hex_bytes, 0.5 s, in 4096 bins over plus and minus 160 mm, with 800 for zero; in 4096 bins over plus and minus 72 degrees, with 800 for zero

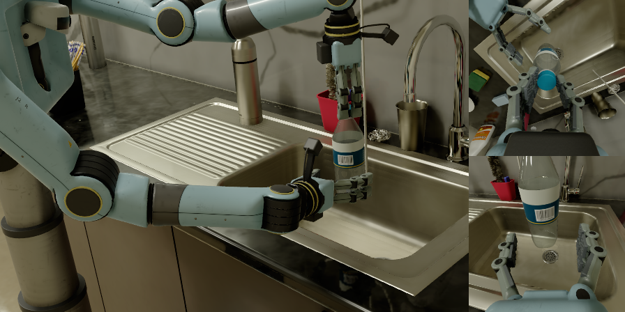R 147 588 1144, 57 21 79, 81 0 -58, 92. L 166 461 1185, 0 100 0, -14 0 99, 29. Camera 698, -5 41 91, 99 11 0

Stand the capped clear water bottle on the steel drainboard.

90E83E3D76DA7FD83909773BDFA91E8007F7299D49
